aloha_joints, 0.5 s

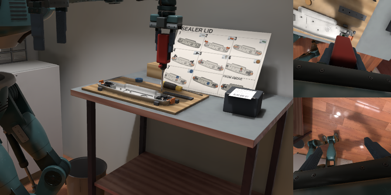R joints -11 119 21 121 -61 83 -143, 347 -332 289, 0 0 -100, 0 -100 0, 110. L joints 97 26 -93 68 -84 93 -72, 571 162 216, 0 0 -100, 92 -40 0, 42. Torso joints 399. Base. Camera 637 -1003 384, -10 95 -30, 99 12 4
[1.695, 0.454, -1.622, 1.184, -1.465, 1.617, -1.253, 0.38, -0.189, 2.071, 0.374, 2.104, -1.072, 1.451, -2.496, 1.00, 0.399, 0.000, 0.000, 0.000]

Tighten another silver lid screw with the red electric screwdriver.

[1.683, 0.348, -1.622, 0.997, -1.477, 1.611, -1.335, 0.29, -0.188, 2.069, 0.373, 2.105, -1.072, 1.451, -2.497, 1.00, 0.399, 0.000, 0.000, 0.000]
